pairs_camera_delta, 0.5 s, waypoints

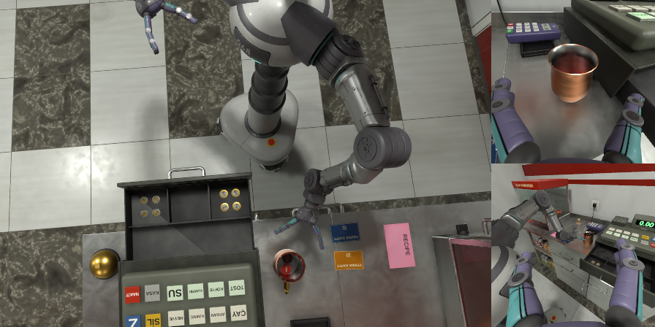R -144 -260 682, 64 77 5, -75 64 -16, 83, tips 0 -50 96, 8 49 97, -8 49 97. L 142 207 914, -28 93 22, -95 -30 5, 83, tips 0 63 88, 8 -63 88, -8 -63 88. Camera 1039, 0 -17 -99

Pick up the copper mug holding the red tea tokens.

R: position x=+0 y=+0 z=+0 | L: position x=-12 y=+42 z=+28 rotation rx=+0.0 ry=+0.1 rz=-0.1 thumb thumb_x=+0 thumb_y=-21 thumb_z=+9 index index_x=+0 index_y=+16 index_z=+8 middle middle_x=+0 middle_y=+16 middle_z=+8
